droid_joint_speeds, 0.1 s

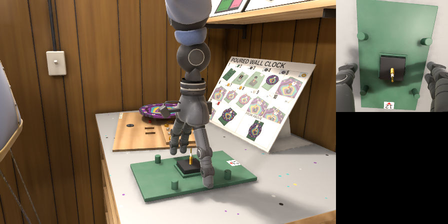R joints 118 45 -122 125 -69 8 75, 624 -240 37, 1 1 -100, -3 100 1, 152, tips 0 -92 177, 15 91 178, -15 91 178. Torso joints 557. Camera 385 -804 337, 29 92 -27, 95 -30 0

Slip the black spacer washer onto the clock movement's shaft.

[0.06, 0.01, 0.04, 0.01, -0.05, 0.08, 0.01, 0.00, 0.000, 0.000, 0.000, 0.000, 0.000, 0.000, 0.000, 0.000, 0.000, 0.000]
